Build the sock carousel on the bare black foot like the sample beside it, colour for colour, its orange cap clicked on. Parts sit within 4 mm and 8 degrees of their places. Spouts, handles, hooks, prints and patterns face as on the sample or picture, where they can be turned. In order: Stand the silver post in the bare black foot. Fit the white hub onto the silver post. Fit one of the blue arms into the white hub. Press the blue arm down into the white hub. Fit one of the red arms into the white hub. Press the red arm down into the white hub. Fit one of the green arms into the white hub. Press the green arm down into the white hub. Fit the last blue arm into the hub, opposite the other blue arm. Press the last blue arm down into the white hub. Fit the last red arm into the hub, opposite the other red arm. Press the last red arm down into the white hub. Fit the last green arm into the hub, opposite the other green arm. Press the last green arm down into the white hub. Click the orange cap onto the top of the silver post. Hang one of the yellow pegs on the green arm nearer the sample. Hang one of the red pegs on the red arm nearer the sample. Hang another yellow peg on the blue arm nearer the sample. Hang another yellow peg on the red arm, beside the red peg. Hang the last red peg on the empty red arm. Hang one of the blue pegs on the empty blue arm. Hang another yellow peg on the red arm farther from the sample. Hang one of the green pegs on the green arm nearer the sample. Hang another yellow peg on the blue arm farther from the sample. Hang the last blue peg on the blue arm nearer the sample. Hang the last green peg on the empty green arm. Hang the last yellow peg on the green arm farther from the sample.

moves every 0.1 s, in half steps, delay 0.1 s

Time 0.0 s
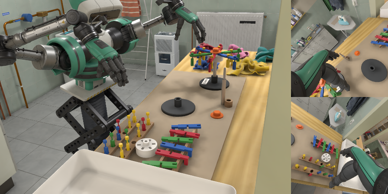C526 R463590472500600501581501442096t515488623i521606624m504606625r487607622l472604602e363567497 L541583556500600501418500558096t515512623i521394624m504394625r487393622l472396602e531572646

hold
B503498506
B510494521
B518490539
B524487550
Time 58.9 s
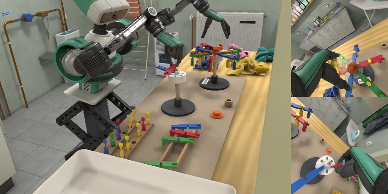C526 R522603531499600490591497459002t515534624i516557625m506545562r490542556l478542551e449576479 L580594601500600500403500525096t515512623i521394624m504394625r487393622l472396602e524582676

hold
hold
hold
hold
hold
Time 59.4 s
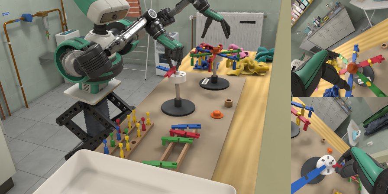C526 R522604531499600491591497459002t515534624i516557625m506545562r490542556l478542551e449576479 L580593601500600500403500525096t515512623i521394624m504394625r487393622l472396602e524582676

hold
R501502496496504501500
R503506495491508502500
R503508496493506503500
R500508500
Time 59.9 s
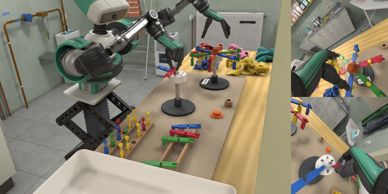C526 R522606530497599487590496456002t515534624i516557625m506545562r490542556l478542551e451575480 L580593601500600500403500525096t515512623i521394624m504394625r487393622l472396602e524582676

R500506500
R500506500
R500506500
R500506500
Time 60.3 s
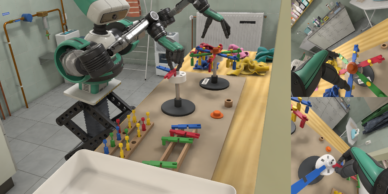C526 R522607530497599487590497456002t515534624i516557625m506545562r490542556l478542551e451576480 L580593601500600500403500525096t515512623i521394624m504394625r487393622l472396602e524582676

hold
hold
hold
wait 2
R497502495509500496500t502517494i502486495r500501500
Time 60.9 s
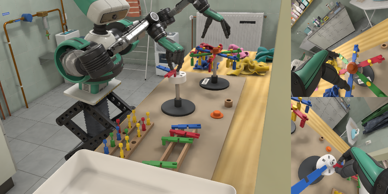C526 R523607530497599487590497456002t515534624i516557625m506545562r490542556l478542551e451576480 L580593601500600500403500525096t515512623i521394624m504394625r487393622l472396602e524582676

R496504489518500493500t502518493i502485494
R495504485522502494500i503484494
R496504487520502494500t502517494
R499508494513500496500
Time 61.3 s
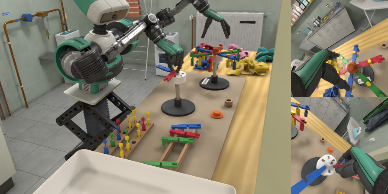C526 R522608528502600501589498455001t515535624i517558626m506545562r490543556l478542551e445580475 L580593601500600500403500525096t515512623i521394624m504394625r487393622l472396602e524582676

R500510498
R500512500
R500514500500500500500
R500514500
